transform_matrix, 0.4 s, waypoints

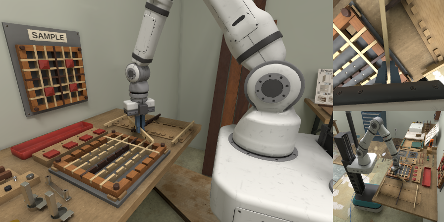R 472 -88 73, 0 -1 -100, -65 -76 1, 7. Base. Camera 163 481 361, 31 -90 -31, -94 -33 1
matrix: 0.764 -0.645 0.000 0.472 -0.645 -0.764 -0.009 -0.088 0.006 0.007 -1.000 0.073; gripper: 0.007
base: 0.000 0.000 0.000

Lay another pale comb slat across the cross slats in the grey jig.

matrix: 0.956 -0.295 0.001 0.480 -0.295 -0.956 -0.005 -0.024 0.002 0.004 -1.000 0.072; gripper: 0.000
